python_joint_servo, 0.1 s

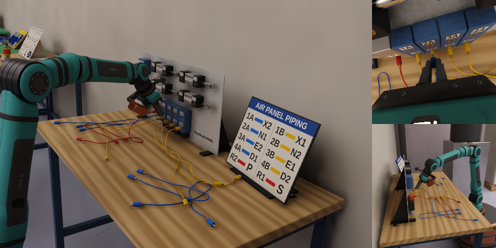R joints -39 9 92 -18 50 -145, 719 460 119, 53 12 -84, 21 -98 0, 12. Base. Camera 193 -1059 617, 38 87 -32, 92 -38 5
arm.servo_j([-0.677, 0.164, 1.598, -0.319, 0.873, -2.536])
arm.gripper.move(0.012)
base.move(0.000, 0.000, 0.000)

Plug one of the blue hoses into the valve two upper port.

arm.servo_j([-0.672, 0.173, 1.578, -0.324, 0.871, -2.539])
arm.gripper.move(0.000)
